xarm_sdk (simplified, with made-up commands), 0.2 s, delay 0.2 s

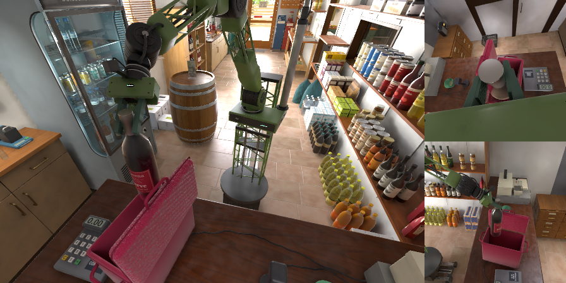R 1100 39 539, 72 35 -60, 44 -90 1, 30. Base. Camera 1315 396 796, -69 -40 -61, -50 87 -1
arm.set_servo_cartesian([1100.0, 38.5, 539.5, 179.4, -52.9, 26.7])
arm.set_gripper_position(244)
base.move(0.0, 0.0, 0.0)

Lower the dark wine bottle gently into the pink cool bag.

arm.set_servo_cartesian([1153.0, 44.4, 523.1, 179.9, -53.3, 25.3])
arm.set_gripper_position(0)
